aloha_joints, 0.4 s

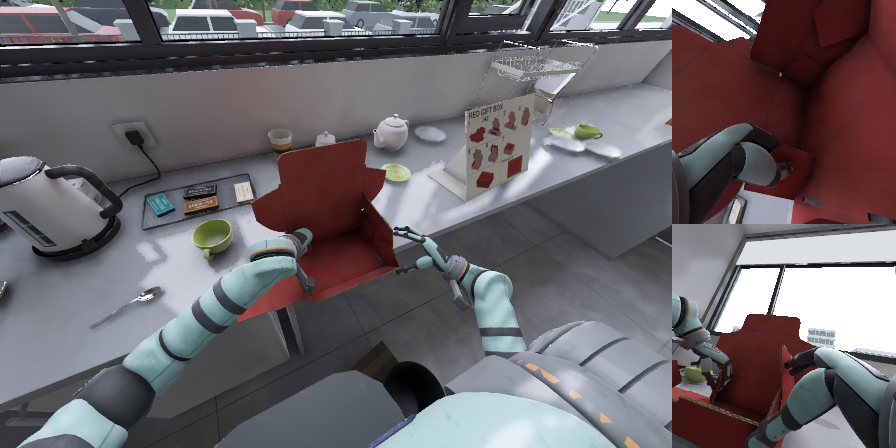R joints -19 12 32 121 127 -66 -26, 340 -323 937, 55 69 -47, 69 -7 72, 81, tips 13 -11 103, 18 90 104, 3 89 105. L joints 50 8 -52 97 34 -84 46, 470 -122 891, 32 1 -95, -63 75 -21, 0, tips 12 -42 102, 18 -52 104, 3 -52 104. Torso joints 255. Base. Head -25 42. Camera 125 -37 1380, 59 -31 -74, -42 -91 5
[0.872, 0.132, -0.915, 1.698, 0.587, -1.464, 0.807, 0.00, 0.012, -0.042, 0.102, 0.018, -0.052, 0.104, 0.003, -0.052, 0.104, -0.336, 0.203, 0.555, 2.119, 2.209, -1.152, -0.446, 1.00, 0.013, -0.011, 0.103, 0.018, 0.090, 0.104, 0.003, 0.089, 0.105, 0.255, 0.000, 0.000, 0.000, -0.437, 0.733]

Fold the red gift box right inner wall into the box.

[0.872, 0.132, -0.918, 1.694, 0.586, -1.460, 0.805, 0.00, 0.019, -0.058, 0.093, 0.017, -0.034, 0.096, 0.003, -0.047, 0.102, -0.338, 0.202, 0.550, 2.122, 2.205, -1.151, -0.444, 1.00, 0.013, -0.010, 0.103, 0.018, 0.084, 0.105, 0.003, 0.089, 0.105, 0.255, 0.000, 0.000, 0.000, -0.436, 0.733]
